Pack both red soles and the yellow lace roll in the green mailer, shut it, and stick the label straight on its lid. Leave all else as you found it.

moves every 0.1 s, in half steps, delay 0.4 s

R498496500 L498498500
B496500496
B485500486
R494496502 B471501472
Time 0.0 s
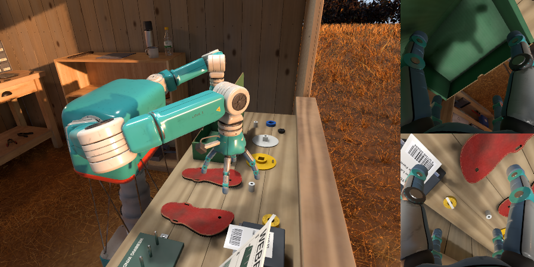C527 R512605389499600500526500597126t500427623i572500623m500572623r428500623e447561359 L510607507500600499474499403126t500573623i573500623m500427623r427500623e510564579

B459501459
R492496501 L494494500 B450500450
R498498500 B443499441
B442499436
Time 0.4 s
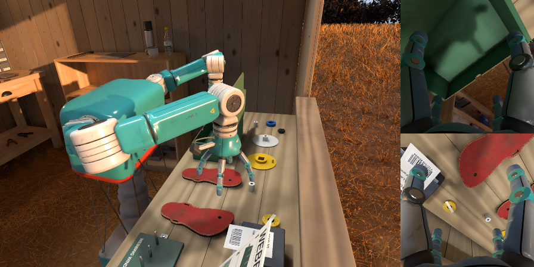C527 R502605387499600500530500595126t500427623i572500623m500572623r428500623e436561360 L505607505499600499471499404126t500573623i573500623m500427623r427500623e507565577

R496496502 B446498433
B452497434
R502500498 B462496439
B475495449
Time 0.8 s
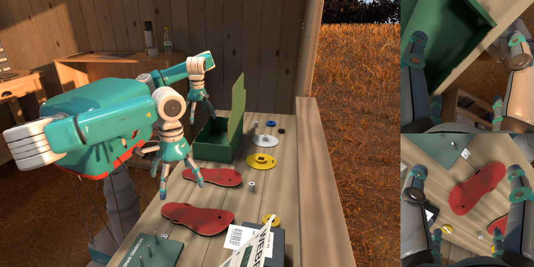C527 R466605386499600500541500591126t500427623i572500623m500572623r428500623e398561366 L483607502500600499459499409126t500573623i573500623m500427623r427500623e495564573

B489494461
B498494481
R506500500 L504500500 B500494508
B501493528
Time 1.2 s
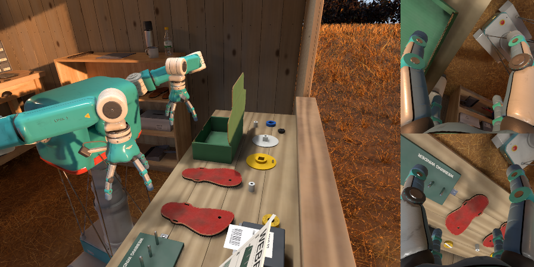C527 R438604386500600500551500586126t500427623i572500623m500572623r428500623e369561373 L468607499500600499450499414126t500573623i573500623m500427623r427500623e487564569

R498494506 B501494544
R500498500 L498496502 B501495557
B502497564
B503499569
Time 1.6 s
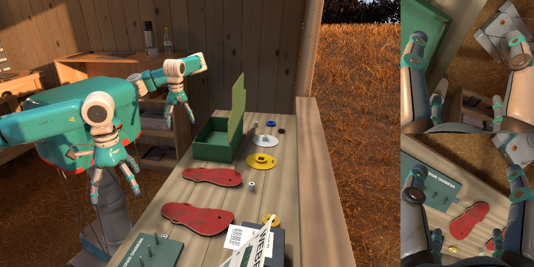C527 R438605386499600500551500586126t500427623i572500623m500572623r428500623e368561373 L468607499500600499450499414126t500573623i573500623m500427623r427500623e487565569

R500498500 B502501573
B502503574
B502506573
B502509570
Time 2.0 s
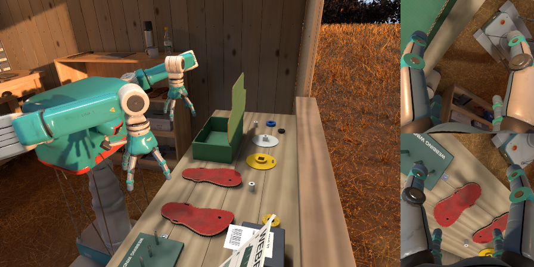C527 R459605399499600500534500594126t500427623i572500623m500572623r428500623e392561375 L467607517500600499466499406126t500573623i573500623m500427623r427500623e473564589

B502511564
B502514554
B502516544
B501518534
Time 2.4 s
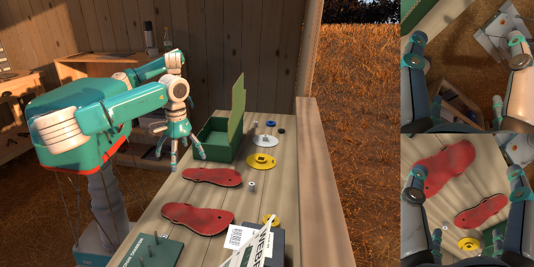C527 R481605421499600500512500599126t500427623i572500623m500572623r428500623e422561382 L463607537500600499488499401126t500573623i573500623m500427623r427500623e452564608

B501520525
B502521519
R496496500 B508522507
B520522490
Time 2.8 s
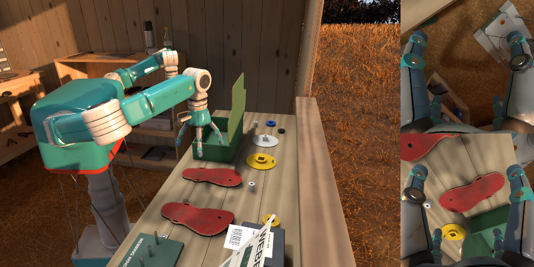C527 R493605436499600500499500600126t500427623i572500623m500572623r428500623e439561389 L459607548500600499502499400126t500573623i573500623m500427623r427500623e438564618

R502500500 L504500500 B535521461
L508502495 B546519441
R502500494 B554517430
R498496498 B557514427
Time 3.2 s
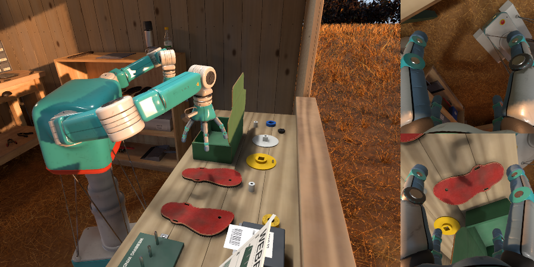C527 R498604443500600500493500600126t500427623i572500623m500572623r428500623e448561393 L458606554501600499508499400126t500573623i573500623m500427623r427500623e434564621

L502498500 B556512429
B549510435
B538508445
B524507458
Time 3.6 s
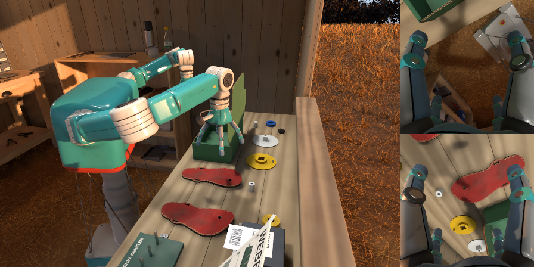C527 R512605430499600500504500600126t500427623i572500623m500572623r428500623e456561386 L484607545500600499497499400126t500573623i573500623m500427623r427500623e468565615

hold
hold
R498496504 L496496504
R502498504
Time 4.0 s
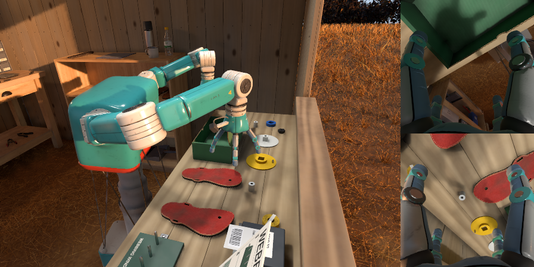C527 R518605417499600500515500599126t500427623i572500623m500572623r428500623e457561380 L504607534500600499486499401126t500573623i573500623m500427623r427500623e494565606

hold
hold
hold
hold
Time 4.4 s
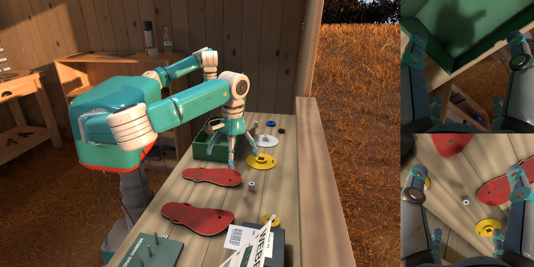C527 R517605415499600500517500599126t500427623i572500623m500572623r428500623e455561379 L505607532500600499483499401126t500573623i573500623m500427623r427500623e498564604

hold
hold
R478506522500512500500 L495466516492494505500t500492500i491500500m500509500r509500500 B500500500
R459516543500526500500 L492436529483488513500t500488500i488500500m500512500r512500500
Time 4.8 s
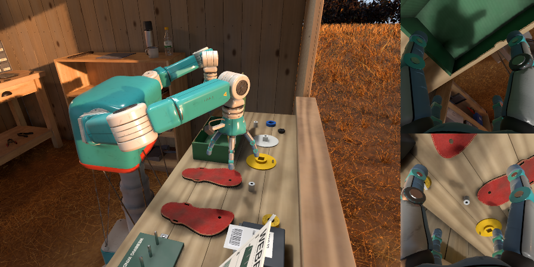C527 R517605415499600500517500598126t500427623i572500623m500572623r428500623e455561379 L505607532500600499483499401126t500573623i573500623m500427623r427500623e498564604

R450518552500532500500 L493422538477484516500t500489500i489500500m500511500r511500500
R450520552500532500500 L499422536475484518500t500491499i490500499m500510499r510500499
R450522552500532500500 L512428531474484520500t500494500i489500500m500511500r511500500
R450520554500534500500 L520434528474482520500t500495500i489500500m500511500r511500500
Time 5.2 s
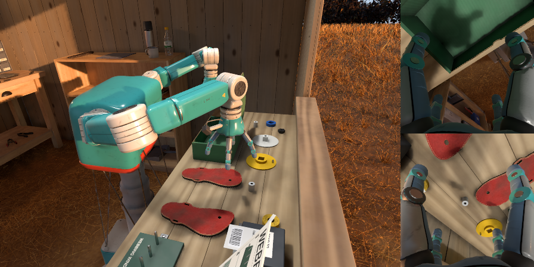C527 R513607419499600500527500596126t500427623i572500623m500572623r428500623e454561378 L504600535496600493488492401117t500565624i565500624m500435624r435500624e495563609

R450520554500534500500 L526444524474482520500t500495500i488500500m500512500r512500500
R450522554500534500500e505490508 L535450521474482520500t500493500i488500500m500512500r512500500
R452522555502534500500 L543458517475482518500t500492500i488500500m500512500r512500500
R450520554502532500500 L547464514475482518500t500492500i488500500m500512500r512500500
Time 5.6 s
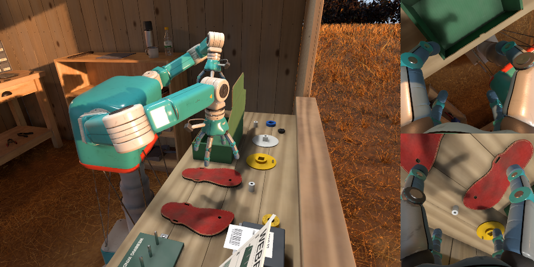C527 R502612431500600500550500587126t500427623i572500623m500572623r428500623e454561378 L506585541484595472503472404094t500556623i552500623m500448623r448500623e488562618

R450520554500532500500 L553470510475482518500t500492500i488500500m500512500r512500500
R452520555500534500500 L560476506475482518500t500491500i488500500m500512500r512500500
R452520553500532500500 L564482503475482518500t500488500i494500500m500506500r506500500
R456518547502528500500 L568486501474482520500t500488500i495500500m500505500r505500500e522514480
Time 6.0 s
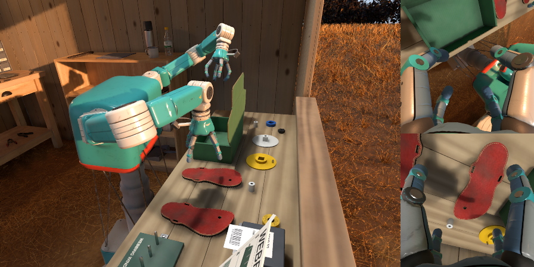C527 R491617443500600500570500572126t500427623i572500623m500572623r428500623e456560380 L515575545475584451521456413072t500547623i538500623m500462623r462500623e487564620

R474510526502518500500 L572488499475482518500t500491500i499500500m500501500r501500500e524510474
R489502507 L572492497477484518500t500493497i486500495m500514495r514500495
L568492497477484516500t500497500i499500500m500501500r501500500
R500496500500500500500 L558494498481486515500t500493498i490500497m500510497r510500497
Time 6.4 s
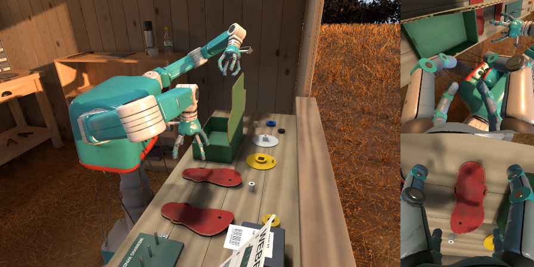C527 R481622454500600500585500553126t500427623i572500623m500572623r428500623e461558386 L530571545472568432540444427049t500534623i528500623m500472623r472500623e491567617

L532496500489492507500t500484495i481500491m500519491r519500491
L508496499496496502500t500499500i501500500m500499500r499500500
Lt500505503i511500504m500489504r489500504
hold
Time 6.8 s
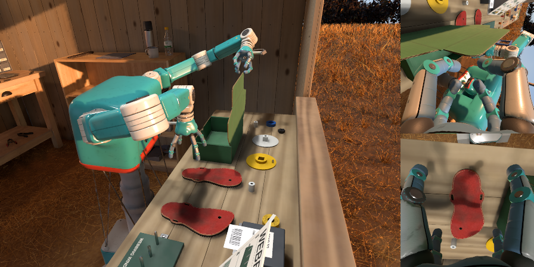C527 R480623455500600500586500551126t500427623i572500623m500572623r428500623e461558386 L545569545473552419555439443035t500527622i522500622m500478622r478500622e497571610

hold
hold
R496496500 L496494502t500501500
R496494502 L494492502i501500500m500499500
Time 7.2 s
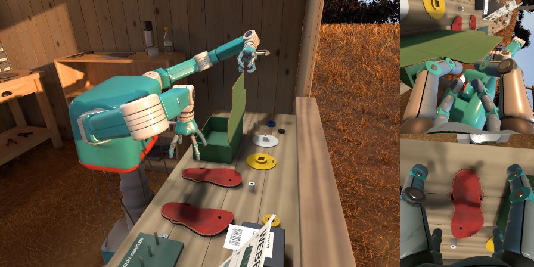C527 R480623455500600500586500551126t500427623i572500623m500572623r428500623e461558386 L546569545474550417556439445035t500525623i523500623m500477623r477500623e497571609

hold
hold
R500498500
hold
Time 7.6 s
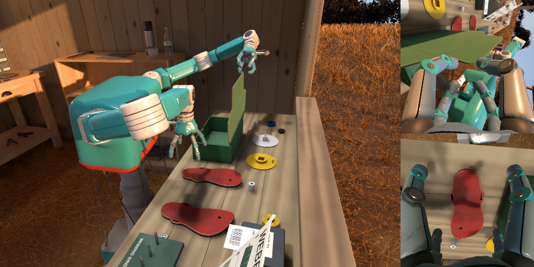C527 R480622455500600500586500551126t500427623i572500623m500572623r428500623e461558386 L546568545474550417556439445039t500527623i526500623m500474623r474500623e497571609

R502514498
R512544497
R521570493e518536501
R525582492e520544503
R521578493e518546501
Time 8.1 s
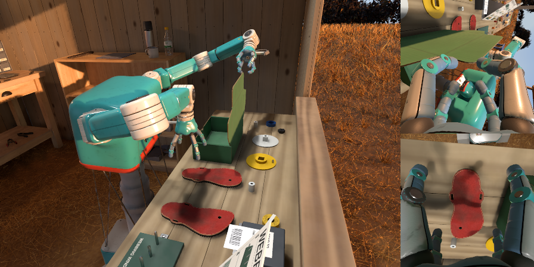C527 R480623455500600500586500551126t500427623i572500623m500572623r428500623e461559386 L546568545474550417556439445040t500527623i527500623m500473623r474500623e497571609

R510562497e514540501
R504548498e512532505
R502544500e510528503
R500532500e506518500
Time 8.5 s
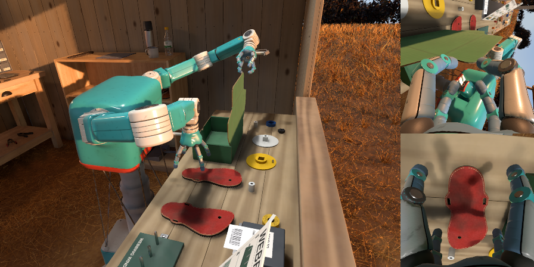C527 R484639454499600500586500551126t500427623i572500623m500572623r428500623e466568387 L546568545474550417556439445040t500527623i527500623m500473623r474500623e497571609

R498512500
Rt500505500i496500500m500496500r504500500
R498504500500502500500t500513500i488500500m500488500r512500500
Ri487500500m500488500r513500500
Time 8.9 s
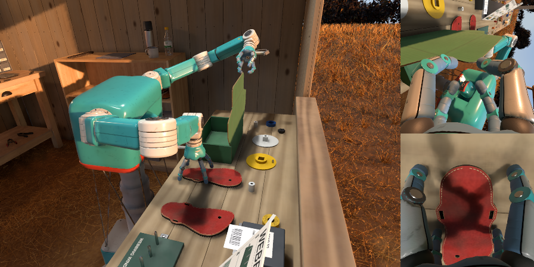C527 R486650454500600500586500551126t500427623i573500623m500573623r427500623e468574387 L546568545474550417556439445040t500527623i527500623m500473623r474500623e497571609

Rt500513501i486500501m500499501r513500501
Rt500511501i486500501m500503501r500500501
Rt500510501i485500501
Rt500509501i485500501
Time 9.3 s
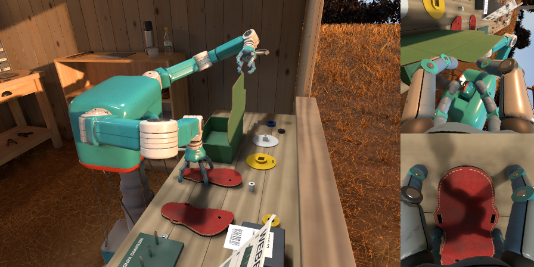C527 R486650454500600500586500550123t500431622i569500622m500568623r432500623e468574387 L546568545474550417556439445040t500527623i527500623m500473623r474500623e497571609

Rt500508501i485500501
Rt500508501i485500501
Rt500508501i486500501
Ri486500501
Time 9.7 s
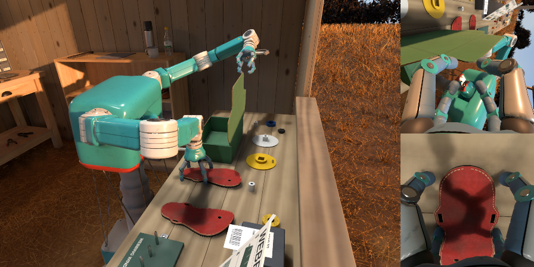C527 R485650454499600500586500550117t500440622i559500622m500570623r433500623e468574388 L546568545474550417556439445040t500527623i527500623m500473623r474500623e497571609

Rt500507500i486500501
Rt500507500i491500501
Rt500507500i499500500
Rt500502502i486500500m500486504r515500503
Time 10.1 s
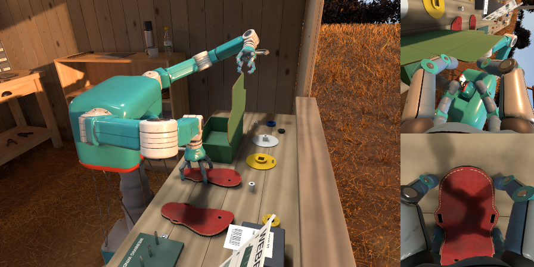C527 R485650454499600500586501550113t500443623i553500622m500570623r433500623e468574387 L546568545474550417556439445040t500527623i527500623m500473623r474500623e497571609

Rt500512501i472500496m500471504r530500503
Rt500521499i461500491m500460502r542500500
Rt500523498i466500492m500464501
Rm500468501
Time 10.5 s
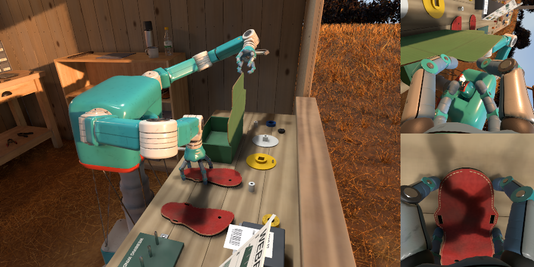C527 R485650454499600501586500550110t500446623i552500623m500570623r433500623e468574387 L546568545474550417556439445040t500527623i527500623m500473623r474500623e497571609

Ri468499492r536499499
Ri469499492r536499499
R494506498i470499492r535498499
R492482497500498502500i470498492r535498498
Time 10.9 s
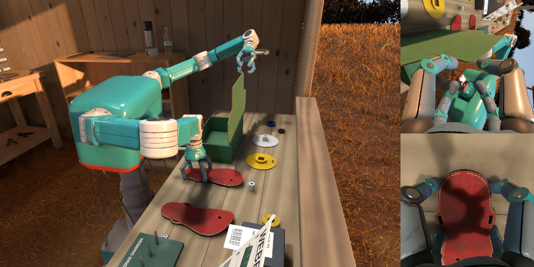C527 R486649454501600500587499550098t500448623i545500623m500561626r439500625e468573387 L546568545474550417556439445040t500527623i527500623m500473623r474500623e497571609

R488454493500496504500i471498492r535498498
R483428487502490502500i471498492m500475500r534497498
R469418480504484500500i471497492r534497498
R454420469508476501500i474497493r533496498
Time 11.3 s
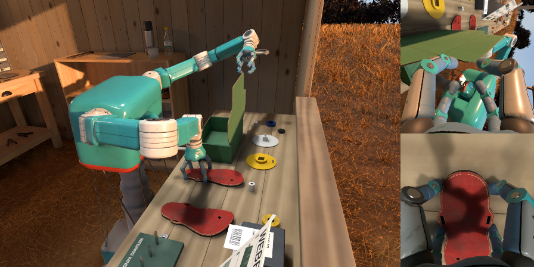C527 R486649454501600500586499550093t500451624i543500623m500557626r441500625e467573387 L546568545474550417556439445040t500527623i527500623m500473623r474500623e497571609

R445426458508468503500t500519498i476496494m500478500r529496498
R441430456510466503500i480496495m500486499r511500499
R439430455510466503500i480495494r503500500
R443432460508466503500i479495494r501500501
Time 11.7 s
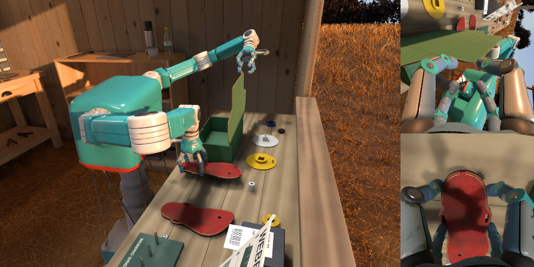C527 R481634450500600503581499558082t500451624i538500623m500547627r455500626e457564380 L546568545474550417556439445040t500527623i527500623m500473623r474500623e497571609

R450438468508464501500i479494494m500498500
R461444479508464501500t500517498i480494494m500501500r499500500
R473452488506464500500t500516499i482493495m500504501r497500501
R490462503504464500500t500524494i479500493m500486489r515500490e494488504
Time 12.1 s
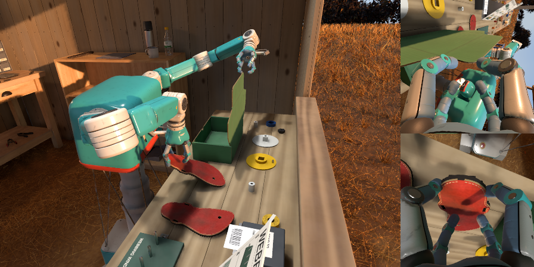C527 R468619440496599510564495577065t500450624i538500623m500528626r474500624e438559369 L546568545473550417556439445040t500527623i527500623m500473623r474500623e497571609

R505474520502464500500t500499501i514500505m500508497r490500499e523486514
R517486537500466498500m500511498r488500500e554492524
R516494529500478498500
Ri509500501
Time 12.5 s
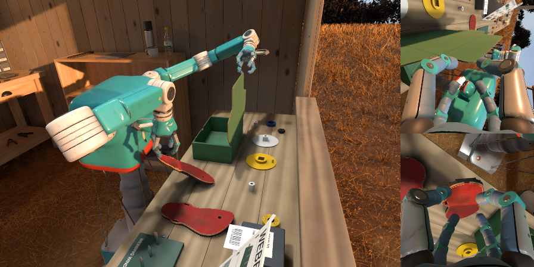C527 R461608436493599514541490591049t500466622i521500618m500529626r473500625e430557366 L546568545474550417556439445040t500527623i527500623m500473623r474500623e497571609

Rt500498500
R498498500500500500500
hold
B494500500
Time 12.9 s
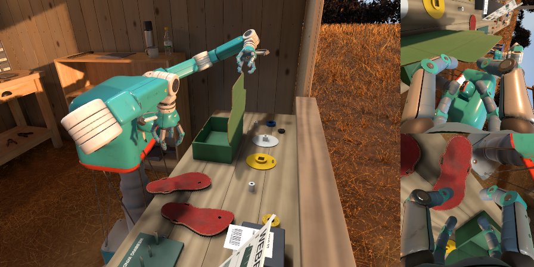C527 R464606442491599513521489597057t500464623i534500623m500535623r465500623e437556370 L546568545474550417556439445040t500527623i527500623m500473623r474500623e497571609

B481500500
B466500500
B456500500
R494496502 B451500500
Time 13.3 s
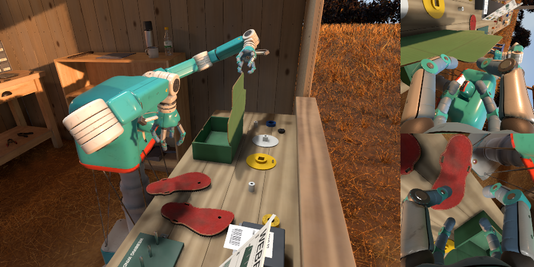C527 R464606442491599513521489597059t500463623i537500623m500536623r464500623e436556370 L546568545473550417556439445040t500527623i527500623m500473623r474500623e496571610

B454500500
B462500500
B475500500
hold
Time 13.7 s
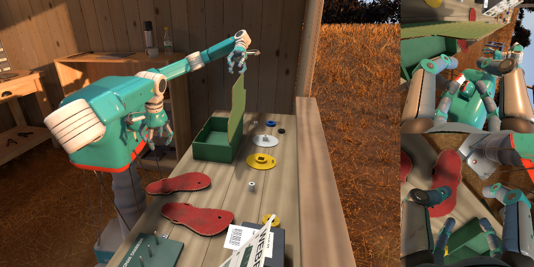C527 R447606445491599513521489597059t500463623i537500623m500536623r464500623e419556373 L529568548474550417556438445040t500527623i527500623m500473623r474500623e478571613

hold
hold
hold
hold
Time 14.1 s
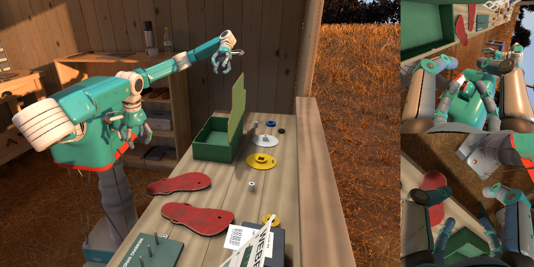C527 R433605447491599513521489597059t500463623i537500623m500536623r464500623e408556375 L515568550474550417556438445040t500527623i527500623m500473623r474500623e467571614

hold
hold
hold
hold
